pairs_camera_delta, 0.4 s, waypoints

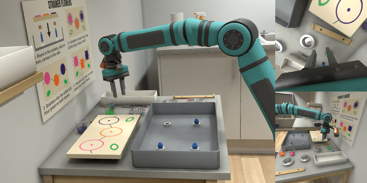R -83 10 1506, 15 95 26, -84 27 -48, 33. Camera 550, -8 -95 -29

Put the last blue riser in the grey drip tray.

position x=-46 y=+7 z=+128 rotation rx=+4.5 ry=+23.7 rz=+10.8
